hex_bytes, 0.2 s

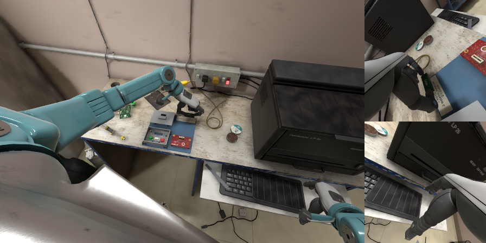R 381 558 105, 0 100 0, 52 0 85, 96, tips 15 -12 123, 21 106 124, 4 106 125. L 33 586 470, 0 100 0, -99 0 14, 26, tips 16 -19 107, 17 -75 107, 6 -44 68. Base. Head 31 53. Camera 626, 0 80 60, 100 0 0

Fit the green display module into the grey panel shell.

800800800800800800000800800800800800800800800800870880753800800800E3E8008008008008008008008007F4800800800800800
